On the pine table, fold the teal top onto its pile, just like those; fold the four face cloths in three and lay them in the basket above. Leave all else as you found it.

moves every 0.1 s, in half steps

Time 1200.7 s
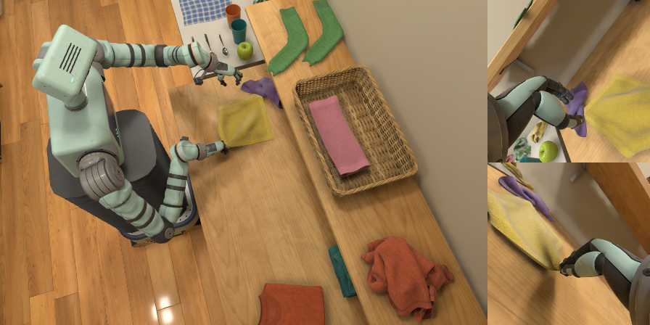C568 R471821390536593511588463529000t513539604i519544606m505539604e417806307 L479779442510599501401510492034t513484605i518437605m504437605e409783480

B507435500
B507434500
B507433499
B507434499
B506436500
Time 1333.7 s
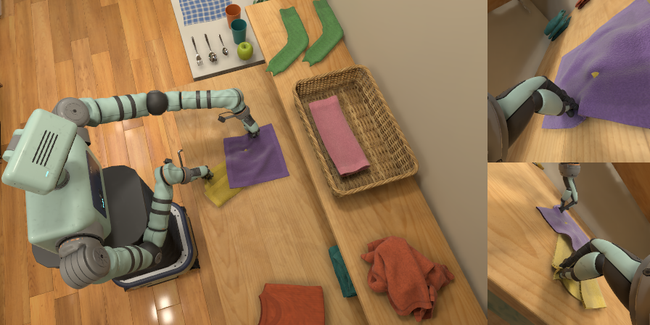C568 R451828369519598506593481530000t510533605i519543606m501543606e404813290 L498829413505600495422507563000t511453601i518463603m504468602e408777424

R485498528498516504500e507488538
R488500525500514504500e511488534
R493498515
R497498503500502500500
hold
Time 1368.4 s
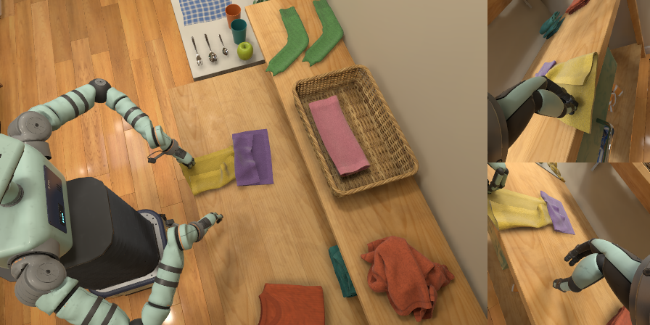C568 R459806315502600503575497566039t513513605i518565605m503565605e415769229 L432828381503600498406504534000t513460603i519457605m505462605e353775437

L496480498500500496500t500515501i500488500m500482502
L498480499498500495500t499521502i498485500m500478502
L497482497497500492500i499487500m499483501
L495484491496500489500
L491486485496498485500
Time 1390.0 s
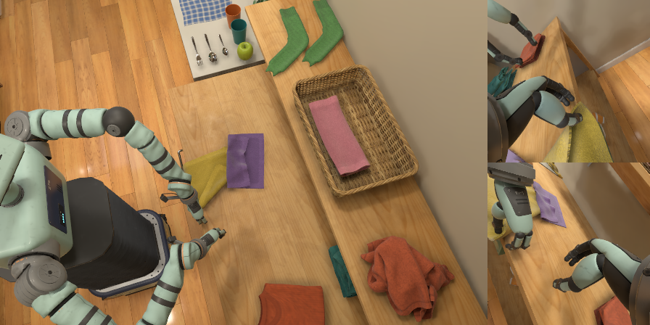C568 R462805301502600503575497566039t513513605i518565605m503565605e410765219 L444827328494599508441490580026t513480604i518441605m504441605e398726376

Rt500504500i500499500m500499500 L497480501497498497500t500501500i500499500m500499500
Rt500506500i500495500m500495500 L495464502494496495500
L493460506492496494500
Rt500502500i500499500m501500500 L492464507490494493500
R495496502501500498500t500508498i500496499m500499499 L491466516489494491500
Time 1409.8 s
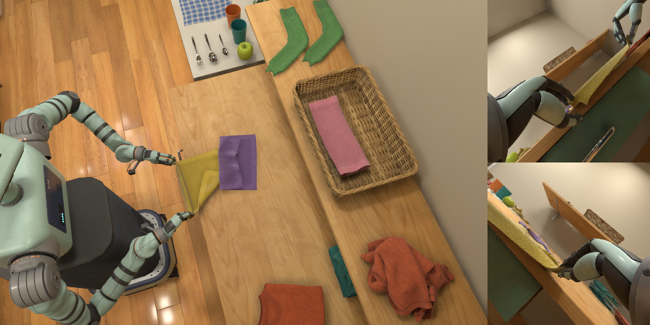C568 R437824328558569543556428540000t513532605i518541605m507545607e356814239 L413832386582556486445583510029t513481604i518439606m503440605e315791435

Li498502499
Lt500498500i499505499m500504499
L500496500t500496500i499506500m500505500
L503494499t500496500
L503492499t500496500i499506500m500505500
L503490499t500496500i499508499m501506499
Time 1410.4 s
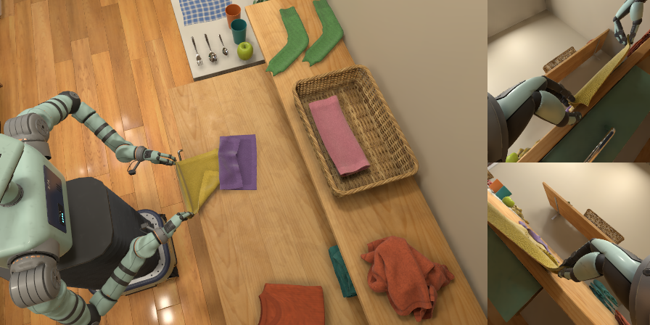C568 R437824328558569543556428540000t513532605i518541605m507545607e356814239 L414832386582556486445583510022t513477604i518443606m503442606e316791435

L503492499i500508499m501507499
L503492499t500497500i500508499m500507499
L503492499t500497500i499507499m500506499
L503492499t499496500i499507499m500506499
L503492497t499496500i499507499m500506499e507496503
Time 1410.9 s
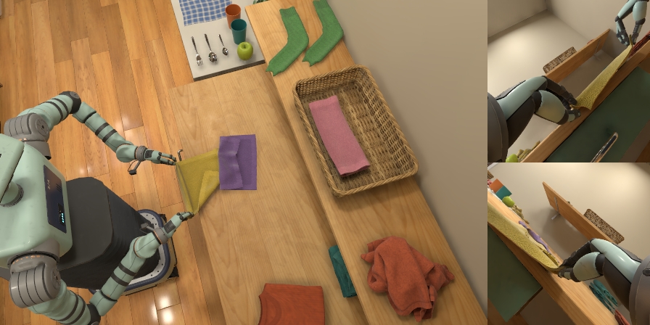C568 R437824328558569543556428541000t513532605i518541605m507545607e356814239 L415830385582556486445583510010t513473604i519451606m503450606e316791435

Lt500496500i499507499m500506499
L501494498t500496500i499506499m500506499
Lt500496500i499506499m500506500
Lt500496500i500506498m501506499
Lt500496500i500506498m501507499
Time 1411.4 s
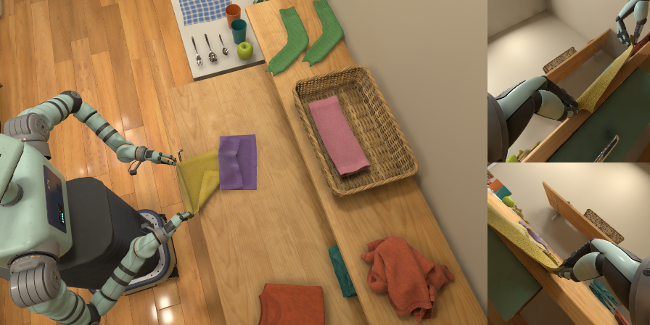C568 R437824328558569543556428541000t513532605i518541605m507545607e356813239 L415830385582556486445583510000t513467605i518458605m503456607e317791436

Lt500495500
Lt500494499
Lt500492499m500504498
Lt500488496i498504498m500507496
Lt503480492i498510496m501508496
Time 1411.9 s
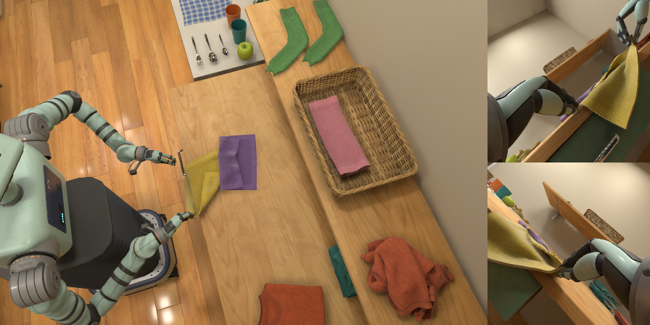C568 R437824327558569542556428541000t513532605i518541605m507545607e356813239 L415830385582556486445583510000t512465606i518459605m503460606e317790436

Lt504472487i497517492m501511495
R498496499e509498495 Lm501510495
R498486499499500502500 L503484497500498504500t500501500i498498500m498497499
R500474500496502505500 L507468494500494509500i499497501
R502466501495502506500 L508460493501492512500
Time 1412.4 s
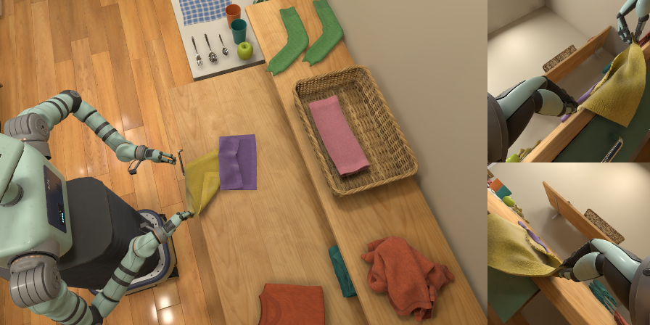C568 R437821328557571541558430541000t513532605i518541605m507545607e360813237 L416827384580559488442581508000t511463605i518458606m503459605e317790436

R502464501495502506500 L510456493503490512500t502495498i499504498m501501499
R503462499495504506500 L513454495503492512500t501498499i500503499m500501500
R504458500495504506500 L514452498500492513500
R505456503495502506500 L514450498500492515500e532476517
R507454503497502507500 L516450499502494514500i500502499e539470520
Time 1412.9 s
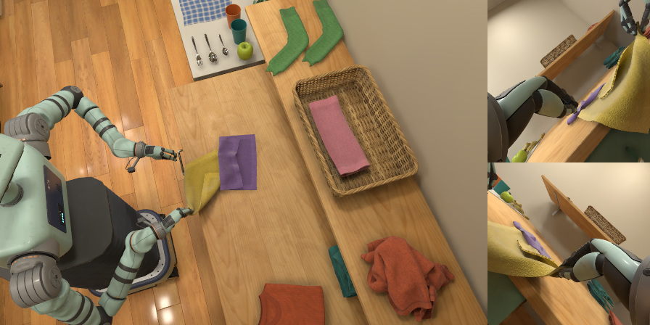C568 R438811328553576536563436543000t513532605i518541605m507545607e368811238 L420815384572569495431573504000t511463604i518457606m503458605e321786439

R513452501497502507500 L520448500502494514500
R516450503495502506500 L522446504500494515500
R520448505494504508500e551490528 L523446502500494515500t501498499
R523448506494504508500 L525446503500496515500
R525446507494502508500 L528446506500496515500
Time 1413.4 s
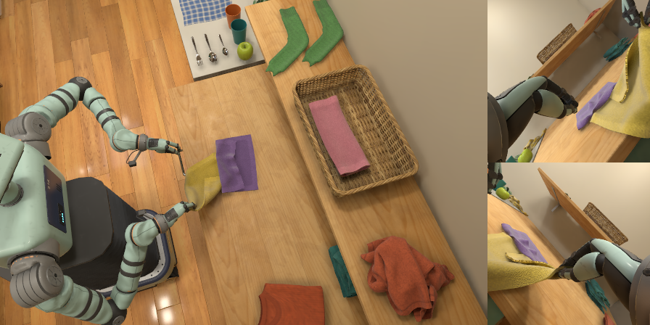C568 R443798329548582531569443544000t513532605i518541605m507545607e381809244 L426801385562578499422562501000t511463604i519457605m503458605e333777443

R527448508494502508500 L531448505500496515500
R532450508494504508500 L534448507500496515500t501497499e554454507
R533452509493504510500 L536450508501496516500
R535454510493502510500 L538454509501496516500
R540454509493502510500 L540456509499498517500
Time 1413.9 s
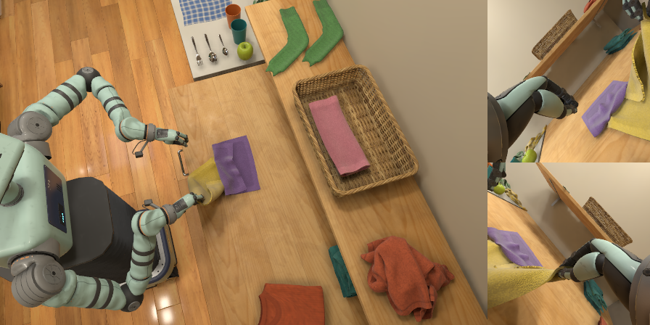C568 R452786332541588525575452546000t513532605i518541605m507545607e395804256 L436789387550587501413550499000t511463604i519457605m503459605e347766444

R542458510495504511500 L540458509499498517500t500498499
R542460510495504511500 L542460510500498515500i500502500
R541464512493502510500e548460535 L542464510500498513500
R541468512493502510500 L541468512499496513500
R540472509493504510500 L540472509499496513500
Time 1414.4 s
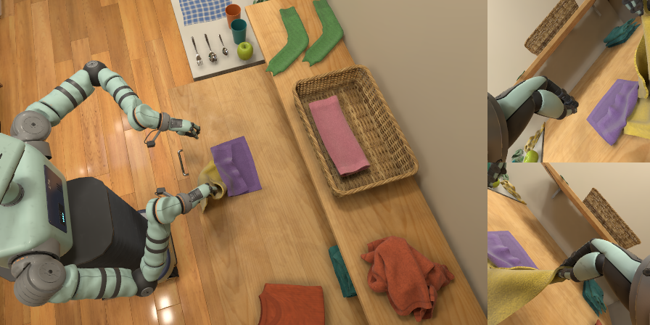C568 R464777335531593518580464547000t513532605i518541605m507544607e408794267 L448780391536593501407536496000t511463604i519458606m503459605e358756443

R537474510494504508500 L538474509499498511500
R535476510496502509500 L535476510499498511500t500499500i500501500
R533478509496502509500 L533478509500498509500
R533482509497504507500 L533482509500496509500
R530484507497504507500 L532484508498496508500t500500499i500499500
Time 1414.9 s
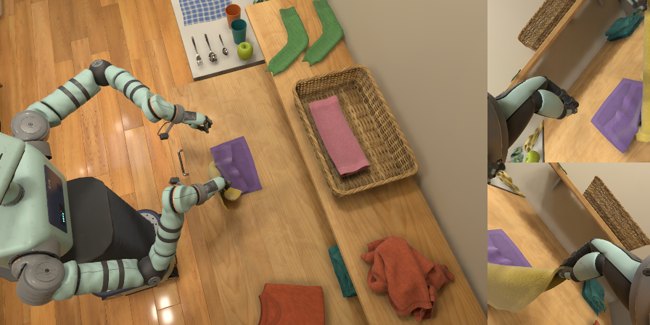C568 R474772338523596513585473546000t513532605i518540605m507544607e415784275 L458774394526597502404526494000t511463604i519458605m503459605e366750438

R518488504 L518488504
L504494500502500501500
Lt500497499i500499500
Lt501496499i500499500
Li500499500
